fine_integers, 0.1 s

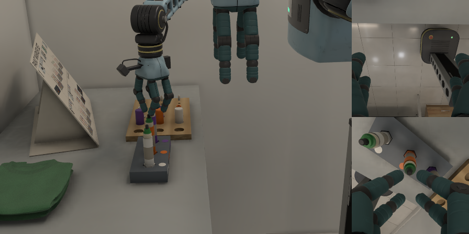R 451 -60 154, 0 0 -100, 59 -80 0, 15, tips 19 -16 131, 19 16 131, -19 15 131, -19 -15 131. L 293 362 377, 0 0 -100, 0 -100 0, 112, tips 19 66 131, 19 -66 131, -19 -66 131, -19 66 131. Base. Camera 362 1048 560, 3 -93 -37, -100 -2 -4
45064,-6035,15352,29837,9814,-17,1525,1873,-1585,13067,1857,1560,13066,-1857,1522,13055,-1857,-1519,13061,29261,36151,37668,31407,1,-31,11170,1857,6610,13104,1857,-6609,13104,-1857,-6609,13104,-1857,6614,13101,0,0,0

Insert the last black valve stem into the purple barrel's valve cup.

45280,-8044,16905,29847,9827,-28,1599,1873,-1611,13064,1857,1563,13061,-1857,1526,13032,-1857,-1552,13047,29252,36156,37670,31418,1,-27,11170,1857,6610,13104,1857,-6609,13104,-1857,-6609,13104,-1857,6614,13101,0,0,1
